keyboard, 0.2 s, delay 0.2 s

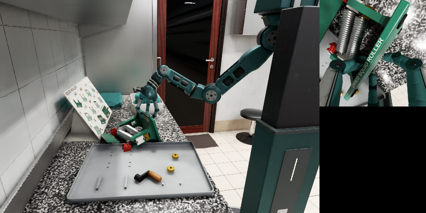R -69 389 963, -12 99 -6, 87 14 47, 44, tips 0 -22 153, 30 17 153, -30 17 153. Base. Camera 1358, 0 33 94, 100 -1 0

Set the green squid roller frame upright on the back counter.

> d4 r1 w2 j1 x11 thumb 0 4 -2
